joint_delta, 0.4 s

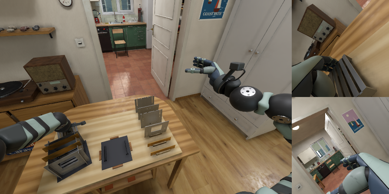R joints 153 96 69 135 48 29 23, 476 -327 459, 79 61 -1, 61 -79 8, 81, tips 13 -10 103, 18 89 104, 3 90 105, -11 90 102. L joints 107 17 34 68 40 8 -14, 669 270 44, 3 10 -99, -94 -34 -6, 81, tips -6 8 100, 19 -92 101, 4 -92 103, -11 -93 99. Torso joints 740. Base. Camera 135 -28 644, 73 -24 -63, -32 -95 0

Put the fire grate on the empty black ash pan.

R500501501500501499500500 L562513522557513486455492t502468501i499514504m500513502r500517503 B500500500
